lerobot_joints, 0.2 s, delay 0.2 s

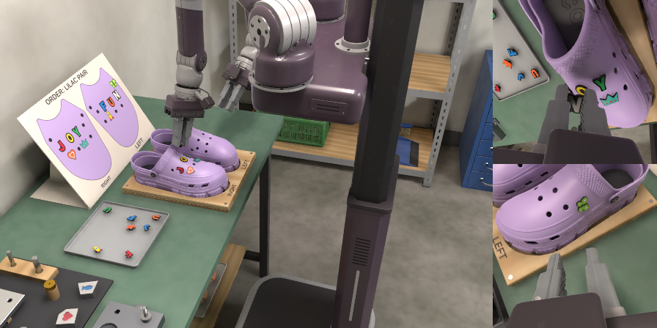R joints 34 52 55 84 -90 -44 -21, 329 -184 141, 28 65 -70, 94 -33 7, 24. L joints -34 58 21 98 -63 21 58, 367 63 156, 9 32 -94, -62 -72 -30, 15. Torso joints 931. Base. Camera -174 1099 903, 26 -77 -58, -95 -31 -1
{"right_j1.pos": 34.2, "right_j2.pos": 52.4, "right_j3.pos": 54.7, "right_j4.pos": 84.2, "right_j5.pos": -89.6, "right_j6.pos": -44.2, "right_j7.pos": -21.5, "right_grip.pos": 26, "left_j1.pos": -34.4, "left_j2.pos": 58.1, "left_j3.pos": 20.6, "left_j4.pos": 98.2, "left_j5.pos": -63.2, "left_j6.pos": 20.7, "left_j7.pos": 57.5, "left_grip.pos": 16, "t1.pos": 931.1, "forward.pos": 0.0, "left.pos": 0.0, "turn_left.pos": 0.0}

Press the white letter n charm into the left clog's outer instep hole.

{"right_j1.pos": 34.1, "right_j2.pos": 52.3, "right_j3.pos": 54.7, "right_j4.pos": 84.2, "right_j5.pos": -89.4, "right_j6.pos": -44.2, "right_j7.pos": -21.5, "right_grip.pos": 26, "left_j1.pos": -48.3, "left_j2.pos": 46.8, "left_j3.pos": 47.2, "left_j4.pos": 79.2, "left_j5.pos": -78.4, "left_j6.pos": 19.3, "left_j7.pos": 117.0, "left_grip.pos": 0, "t1.pos": 931.1, "forward.pos": 0.0, "left.pos": 0.0, "turn_left.pos": 0.0}
